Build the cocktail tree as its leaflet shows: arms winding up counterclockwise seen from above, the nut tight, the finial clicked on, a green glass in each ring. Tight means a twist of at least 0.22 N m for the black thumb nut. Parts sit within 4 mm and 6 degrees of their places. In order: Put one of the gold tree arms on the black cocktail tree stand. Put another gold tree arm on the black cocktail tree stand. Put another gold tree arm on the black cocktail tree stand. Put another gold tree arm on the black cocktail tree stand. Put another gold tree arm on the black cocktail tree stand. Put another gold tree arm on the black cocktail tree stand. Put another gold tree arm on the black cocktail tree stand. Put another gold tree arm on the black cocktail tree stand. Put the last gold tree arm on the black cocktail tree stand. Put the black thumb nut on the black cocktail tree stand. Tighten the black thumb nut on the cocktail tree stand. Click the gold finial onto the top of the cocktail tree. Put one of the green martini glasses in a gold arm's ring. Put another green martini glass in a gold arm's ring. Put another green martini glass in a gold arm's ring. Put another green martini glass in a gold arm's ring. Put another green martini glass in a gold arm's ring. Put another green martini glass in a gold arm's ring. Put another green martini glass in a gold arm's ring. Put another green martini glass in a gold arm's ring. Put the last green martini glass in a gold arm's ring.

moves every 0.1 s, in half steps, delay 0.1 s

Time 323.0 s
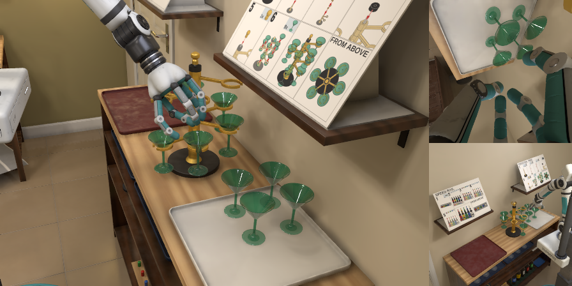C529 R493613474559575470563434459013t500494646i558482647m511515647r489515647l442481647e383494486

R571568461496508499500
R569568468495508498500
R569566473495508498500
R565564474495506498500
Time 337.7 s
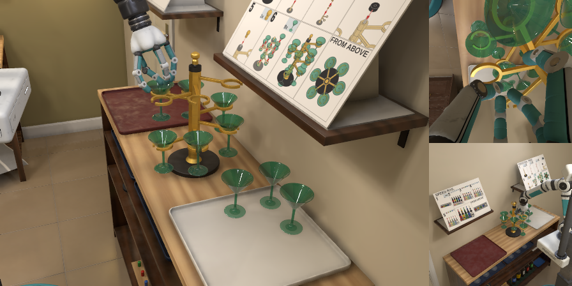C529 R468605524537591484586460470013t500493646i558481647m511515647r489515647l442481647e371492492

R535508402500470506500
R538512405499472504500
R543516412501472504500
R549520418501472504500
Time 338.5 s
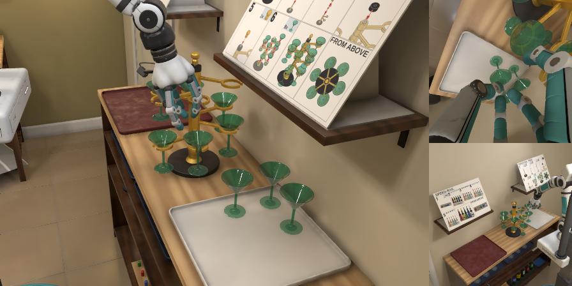C529 R489613487533594503594467507013t500493646i558481647m511515647r489515647l442481647e385495484

R579538448506474494500
R580538452508474493500
R584538455509474490500
R584538455510474486500
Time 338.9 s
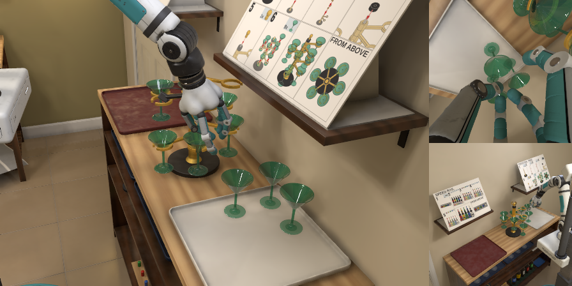C529 R507622476534593514590464524013t500494646i558481647m511515647r489515647l442481647e403504477

R582540457509474484500
R582540457510472481500
R581540460511472477500
R578538463510474475500
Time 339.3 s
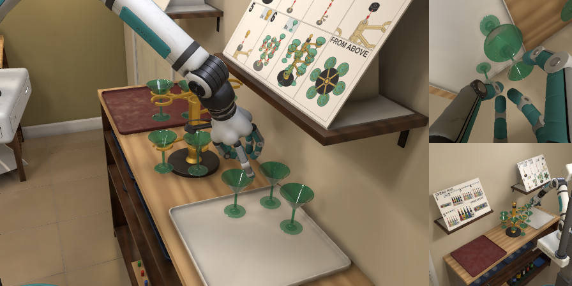C529 R526631466539588528579452538013t500494646i558481647m511515647r489515647l442481647e418519468

R575536466510476475500
R573534471508478476500
R569532479506482476500
R560528491506486481500
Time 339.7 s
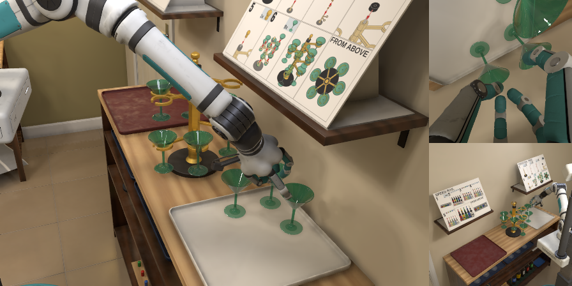C529 R543639458547578542562437547013t500494646i558481647m511515647r489515647l442481647e430539459

R545518507504492488500
R528506519
R513500519
R501498508
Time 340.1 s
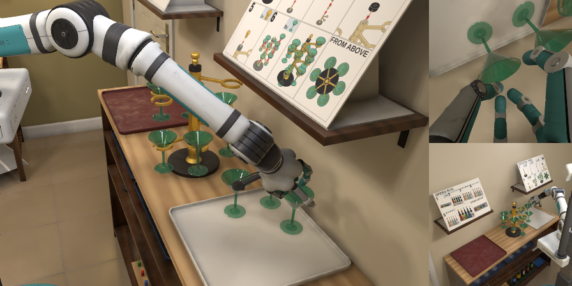C529 R554644458550572548552430549013t500494646i558481647m511515647r489515647l442481647e435553457

hold
hold
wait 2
R497498503
R496498506
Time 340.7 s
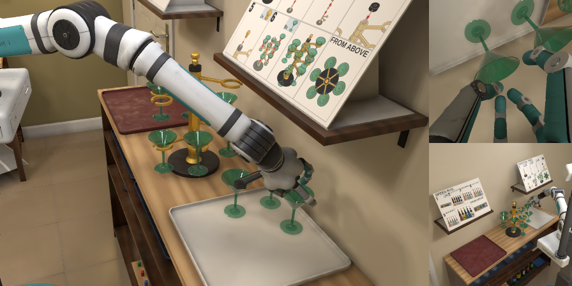C529 R555644459551572548552430549013t500494646i558481647m511515647r489515647l442481647e435554457

hold
hold
R499498503
R503506509497498503500
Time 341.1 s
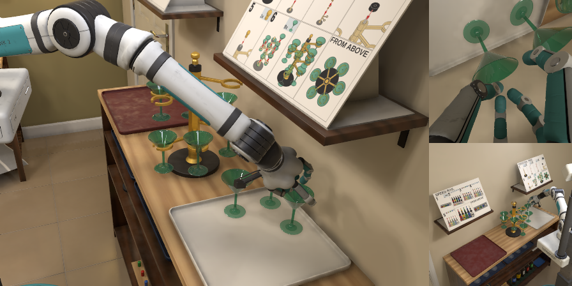C529 R554644460551572548552430549013t500494646i558481647m511515647r489515647l442481647e435553457

R511514517494498506500
R515520522492500507500
R514520521491500510500
R510518516491500510500
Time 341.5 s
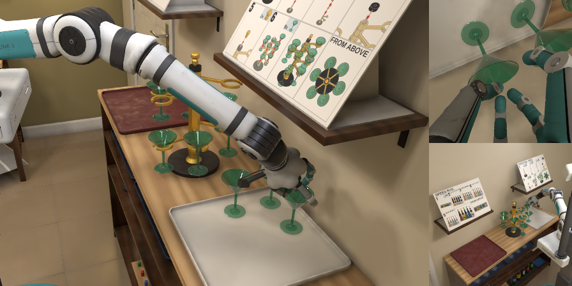C529 R557647463547575546555434552013t500494646i558481647m511515647r489515647l442481647e437558460

R508516510490500508500
R504508505
hold
R496498501
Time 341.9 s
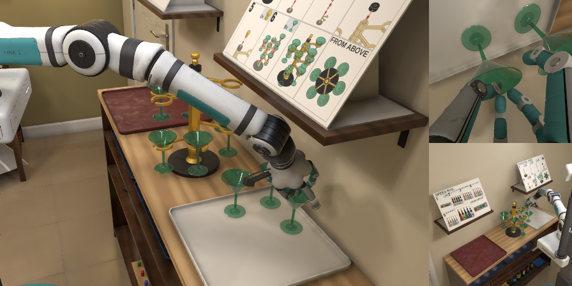C529 R559651465542581541558441556013t500494646i558481647m511515647r489515647l442481647e439564462

hold
Ri494502500l506502500
hold
Ri494502500l506502500
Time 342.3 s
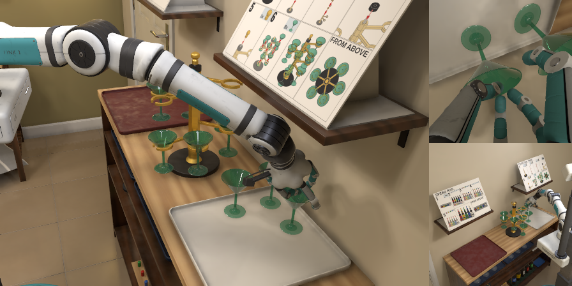C529 R559651465543581541558441556013t500494646i558481647m511515647r489515647l443482647e439564462

Ri495502500l505501500
Ri495502500l505501500
Ri496502500l504501500
Ri496501500l504501500
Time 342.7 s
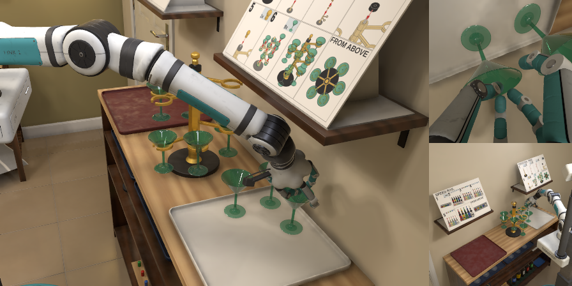C529 R559651465543581541558441556013t500494646i551483647m511515647r489515647l450484647e439564462

Ri496501500l504501500
Ri496501500l504501500
Ri496501500l504501500
Ri496501500l504502500
Rl504502500
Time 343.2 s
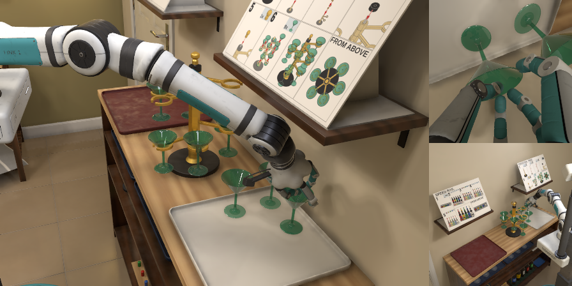C529 R559651465543581541558441556013t500494646i546485647m511515647r489515647l454485647e439564462

Ri496502500l505502500
Rl506501499
Ri495502500
Ri494501499l506500499
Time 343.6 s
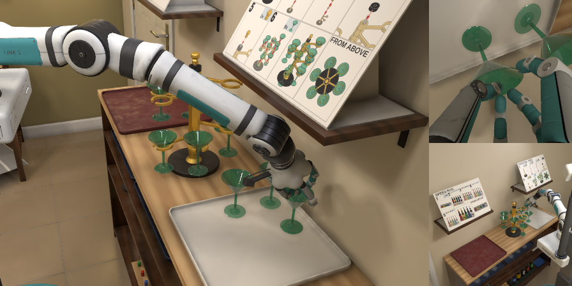C529 R559651465543581541558441556013t500494646i546486647m511515647r489515647l455486647e439564462

R497496499i494500499l507500499
hold
hold
hold
R491486499
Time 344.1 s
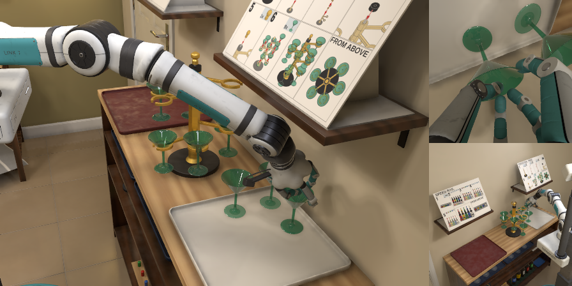C529 R559651465543581541558441556013t500494646i545486647m511515647r489515647l456485647e439564462

R483478495
R470478488
R460486483
R462488484
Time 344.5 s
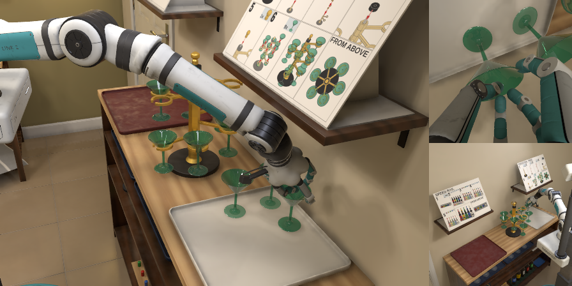C529 R556648464543581541558441556013t500494646i545486647m511515647r489515647l456485647e438558462

R470492488
R483496494
R493496498499500503500
hold
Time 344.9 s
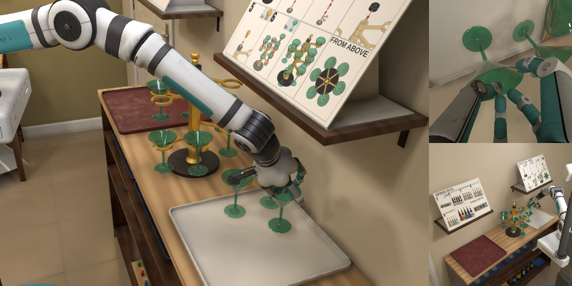C529 R550647461543581541558441556013t500494646i545485647m511515647r489515647l456485647e435550460

R497496503500500500500
R496498501
hold
R496496499
